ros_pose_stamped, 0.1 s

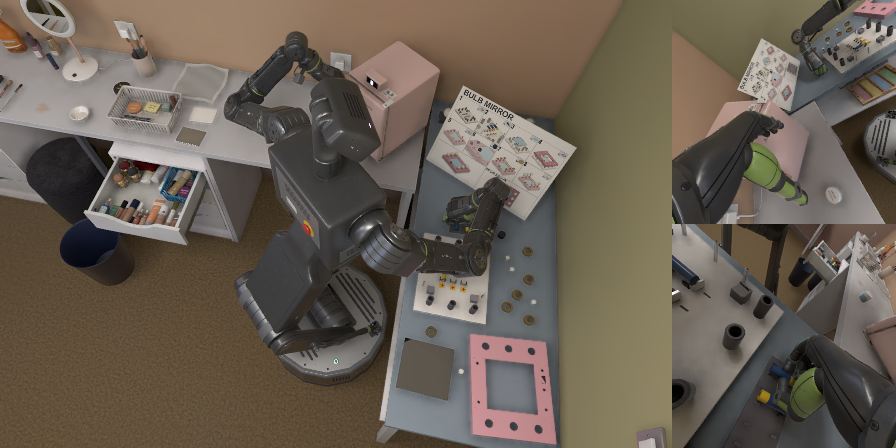R 465 -128 3, 10 -10 -99, -73 67 -14, 1, tips 18 35 105, 19 58 107, 6 44 70, -10 40 62, -21 40 56. L 260 343 309, -1 0 -100, -78 63 0, 96, tips 15 12 123, 21 -106 124, 4 -106 125, -13 -107 122, -28 -104 102. Base. Camera -333 -567 1441, 27 41 -87, 83 -56 0
right_pose: {position: {x: 0.4647, y: -0.1275, z: 0.0029}, orientation: {x: -0.403, y: 0.913, z: -0.066, w: 0.024}}
right_gripper: {position: 0.0009}
right_thumb: {thumb_x: 0.0180, thumb_y: 0.0349, thumb_z: 0.1054}
right_index: {index_x: 0.0187, index_y: 0.0579, index_z: 0.1073}
right_middle: {middle_x: 0.0065, middle_y: 0.0437, middle_z: 0.0697}
right_ring: {ring_x: -0.0096, ring_y: 0.0403, ring_z: 0.0620}
right_little: {little_x: -0.0210, little_y: 0.0396, little_z: 0.0558}
left_pose: {position: {x: 0.2605, y: 0.3429, z: 0.3087}, orientation: {x: 0.430, y: -0.903, z: 0.000, w: 0.005}}
left_gripper: {position: 0.0960}
left_thumb: {thumb_x: 0.0150, thumb_y: 0.0120, thumb_z: 0.1231}
left_index: {index_x: 0.0211, index_y: -0.1057, index_z: 0.1242}
left_middle: {middle_x: 0.0040, middle_y: -0.1062, middle_z: 0.1253}
left_ring: {ring_x: -0.0126, ring_y: -0.1069, ring_z: 0.1215}
left_little: {little_x: -0.0281, little_y: -0.1044, little_z: 0.1022}
base: {forward: 0.0000, left: 0.0000, turn_left: 0.000}

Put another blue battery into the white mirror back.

right_pose: {position: {x: 0.4642, y: -0.1271, z: 0.0150}, orientation: {x: -0.391, y: 0.918, z: -0.067, w: 0.022}}
right_gripper: {position: 0.0000}
right_thumb: {thumb_x: 0.0179, thumb_y: 0.0399, thumb_z: 0.1033}
right_index: {index_x: 0.0196, index_y: 0.0520, index_z: 0.1053}
right_middle: {middle_x: 0.0065, middle_y: 0.0437, middle_z: 0.0667}
right_ring: {ring_x: -0.0096, ring_y: 0.0403, ring_z: 0.0590}
right_little: {little_x: -0.0201, little_y: 0.0406, little_z: 0.0545}
left_pose: {position: {x: 0.2603, y: 0.3428, z: 0.3087}, orientation: {x: 0.430, y: -0.903, z: 0.000, w: 0.005}}
